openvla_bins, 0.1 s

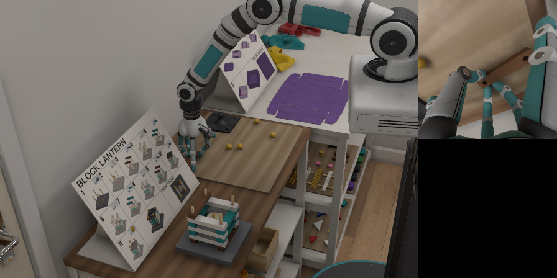R -50 48 1882, 5 84 53, -95 -13 29, 22, tips 0 -18 146, 109 -35 133, 11 16 146, -11 16 146, -109 -35 133. Base. Camera 1074, -5 -84 -54

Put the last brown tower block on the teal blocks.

127 119 122 128 128 128 11 128 128 128 126 129 130 128 128 128 128 128 128 130 129 130 128 128 128
